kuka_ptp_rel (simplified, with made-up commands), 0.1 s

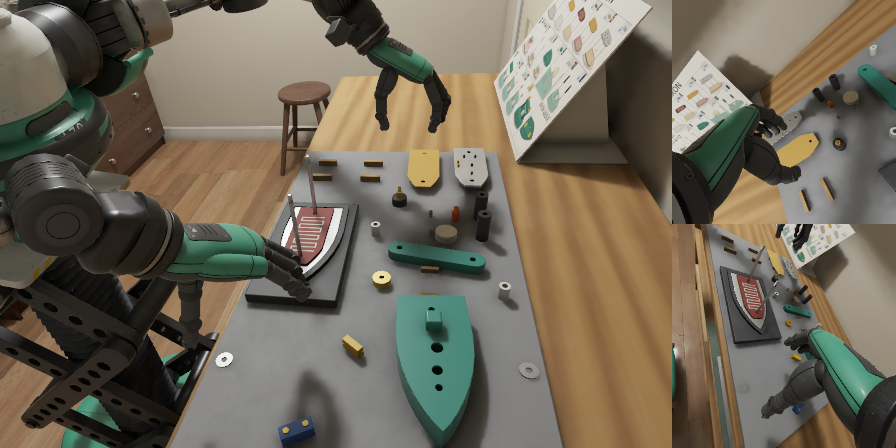R joints 104 81 -95 129 91 -53 0, 427 -196 95, 0 0 -100, 68 74 0, 96, tips 15 -12 123, 21 106 124, 4 106 125, -13 107 122, -28 104 102. L joints 107 55 -96 104 67 -66 52, 586 198 125, 1 1 -100, -100 4 0, 63, tips 15 -8 124, 21 -86 125, 4 -87 125, -12 -87 122, -28 -89 109. Torso joints 228. Base. Camera 615 -492 442, -19 78 -60, 98 18 -9

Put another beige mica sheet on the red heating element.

L: PTP_REL {A1 -0.64, A2 0.44, A3 -2.12, A4 -1.73, A5 -0.23, A6 3.85, A7 -1.33}
L: GRIP(63.5)
